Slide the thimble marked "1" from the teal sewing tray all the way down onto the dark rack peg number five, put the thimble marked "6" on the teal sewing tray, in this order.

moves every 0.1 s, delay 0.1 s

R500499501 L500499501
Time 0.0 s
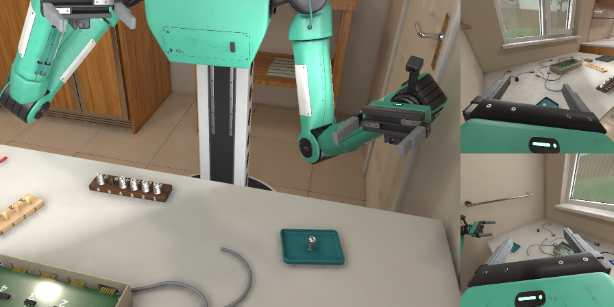C534 R448555425556514418419486442110e371624493 L561596398430507428432525569110e567658494

R504500500 L500499502
R510502498500500500495 L500499503
R519505495502500502500 L501499504
R528508492505499503493 L501499506
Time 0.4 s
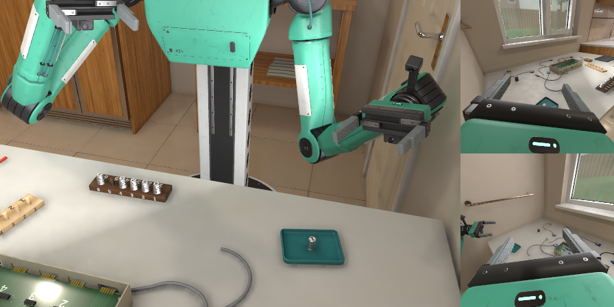C534 R451556424556515419420487442105e373624491 L561596398430507428432525569110e567658495

R537511489508499505500 L501500508
R544513487509499507492 L501500510
R548515486510499508500 L501499511
R549516486511499508492 L501498512
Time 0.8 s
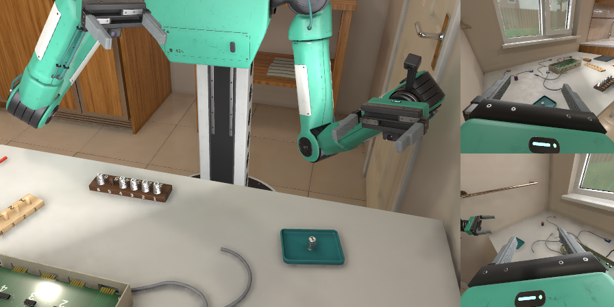C534 R469562417555531422422487439090e386619476 L562596402430507428432525569110e567658498

R549519486512498508500 L500499513
R547522486512498508493 L500499513
R545525486512499508500 L500499514
R543528486512499508492 L501499514
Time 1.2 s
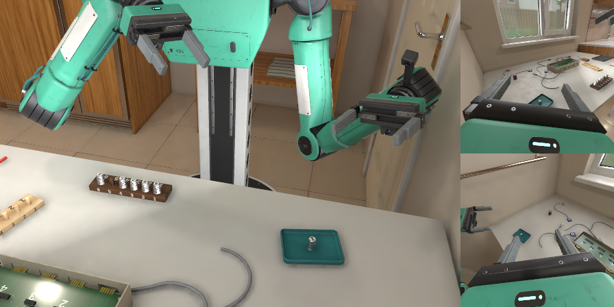C534 R487570412553547429424489436075e397614466 L562596406431507428432525569110e567659500

R541531486511499508500e535495487 L501499514
R538534485511498508492 L500498513
R536537485511498508500 L500499512
R534538486511499507493 L500499511
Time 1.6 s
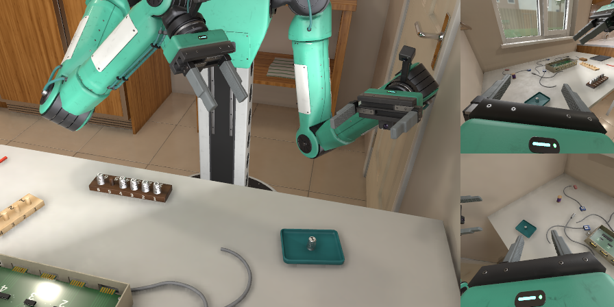C534 R504584405547564440427491432059e411610460 L563596412431507428432525569110e567660504

R533539487511499507500 L500499509
R533538486512499507492 L500498508
R533538486512499508500 L499499506
R532539487511498508492e531487493 L499499504
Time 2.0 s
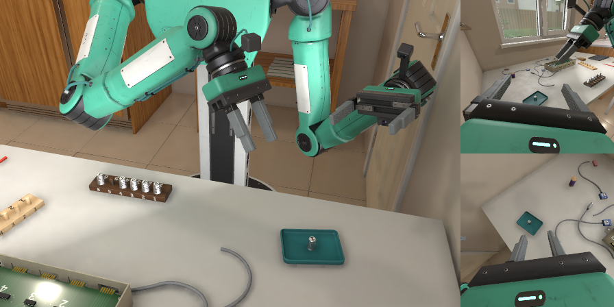C534 R519600398540578453429495430044e424608457 L563596415431507428432525569110e567660507

R531541486511498507500e529484493 L499499503
R528541486511499507500e528478492
R525540487510499507500e529479494
R521537488508499505500e530486498
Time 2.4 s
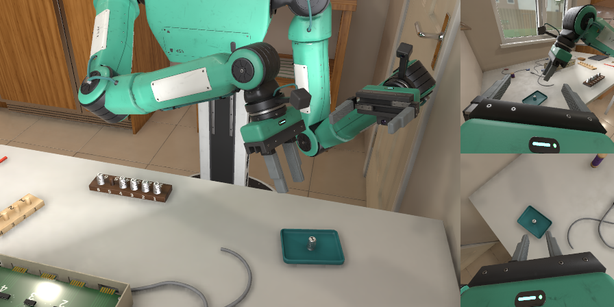C534 R532618392531589467431498428036e437601454 L563596415430507428432525569110e567660508

R516532491505500503500
R510524493502500501500
R506516496
R502508498
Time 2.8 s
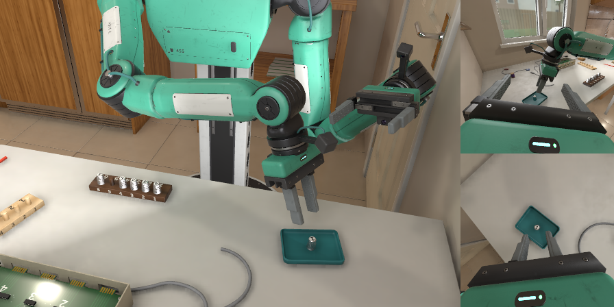C534 R538631388527593474431499427036e447598454 L563596415430507428432525569110e567660508

R501503500
hold
R499499501
hold
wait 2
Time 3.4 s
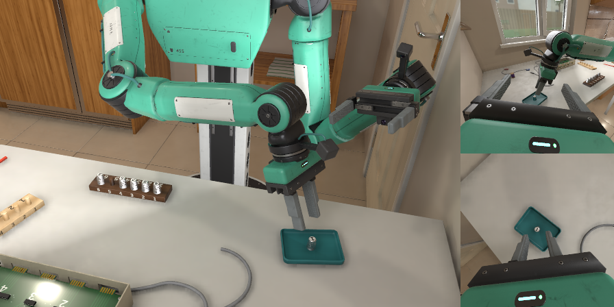C534 R539632388528592474431500427036e448598454 L563596415430507429432525569110e567660508

hold
R499498502 L499498502
R499497502
L499498502
hold
R499499501
R499500501
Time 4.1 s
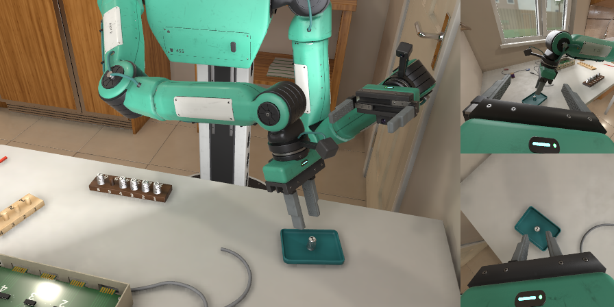C534 R539632388528592474431500427036e448598454 L563596416430507428432525569110e567660508

R500505500
R502512498501500500500
R505519497
R506522496
